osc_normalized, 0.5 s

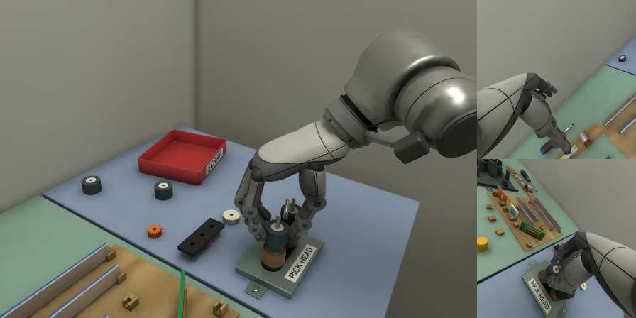R 503 -240 922, 0 0 -100, 80 60 0, 25, tips 15 30 134, 25 71 136, 6 71 135, -11 67 132. L 649 183 1101, 0 0 -100, -100 0 0, 104, tips 9 10 133, 25 -112 135, 6 -113 135, -11 -113 131. Base. Camera 302 77 1220, 58 -67 -48, -74 -67 5

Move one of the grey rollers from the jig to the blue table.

[-0.001, -0.005, 0.333, 0.000, 0.000, 0.000, 0.82, 0.001, 0.019, -0.004, 0.001, -0.006, -0.005, 0.000, -0.011, -0.004, 0.000, 0.000, 0.000, 0.000, 0.000, 0.000, 0.000, 0.000, 0.000, -1.00, 0.000, 0.000, 0.000, 0.000, 0.000, 0.000, 0.000, 0.000, 0.000, 0.000, 0.000, 0.000, 0.000, 0.000, 0.000]
